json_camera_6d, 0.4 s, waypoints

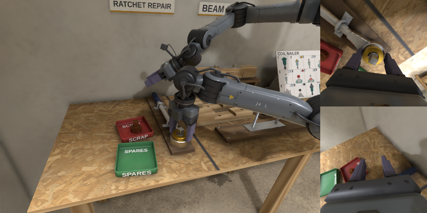R -48 -113 752, -83 44 33, 10 -48 87, 46. L 75 97 620, -3 88 48, 74 35 -58, 64. Base. Camera 443, 4 -88 -48
{"right": {"position": [-0.048, -0.113, 0.752], "rotation": [-0.542, -0.760, -0.357, 0.097, -0.479, 0.872], "gripper": 0.046}, "left": {"position": [0.075, 0.097, 0.620], "rotation": [0.677, -0.336, 0.655, 0.736, 0.347, -0.581], "gripper": 0.064}, "base": [0.000, 0.000, 0.000]}

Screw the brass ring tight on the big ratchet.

{"right": {"position": [-0.048, -0.113, 0.753], "rotation": [-0.543, -0.760, -0.357, 0.097, -0.479, 0.872], "gripper": 0.046}, "left": {"position": [0.075, 0.097, 0.620], "rotation": [0.656, -0.345, 0.671, 0.754, 0.340, -0.562], "gripper": 0.046}, "base": [0.000, 0.000, 0.000]}
